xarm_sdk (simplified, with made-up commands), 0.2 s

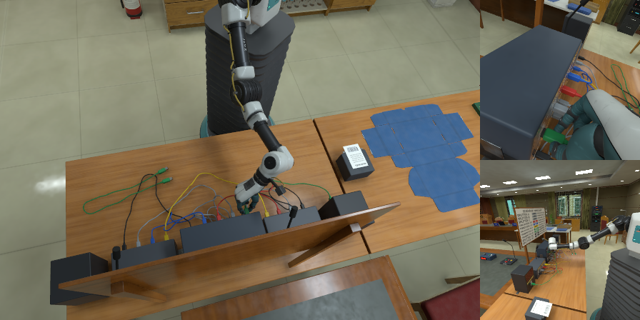R 483 -666 168, 30 -23 -93, -59 -81 0, 3, tips 13 35 124, 16 59 125, 7 45 63, -10 44 56, -22 42 50. Base. Camera 599 -994 1231, -22 40 -89, 78 62 8
arm.set_servo_cartesian([482.8, -665.6, 167.9, 179.7, -22.3, -36.1])
arm.set_gripper_position(22)
arm.move_thumb(12.6, 34.6, 123.6)
arm.move_index(15.7, 59.1, 125.1)
arm.move_middle(6.7, 45.1, 62.7)
arm.move_ring(-9.8, 43.6, 56.0)
arm.move_little(-22.1, 42.4, 50.3)
base.move(0.0, 0.0, 0.0)

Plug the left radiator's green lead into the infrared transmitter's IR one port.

arm.set_servo_cartesian([489.2, -667.3, 168.7, 179.9, -22.9, -35.7])
arm.set_gripper_position(0)
arm.move_thumb(18.4, 63.7, 110.5)
arm.move_index(21.7, 29.2, 110.1)
arm.move_middle(6.7, 45.1, 62.9)
arm.move_ring(-9.9, 43.7, 56.1)
arm.move_little(-21.8, 42.4, 50.3)
base.move(0.2, -0.1, 0.0)
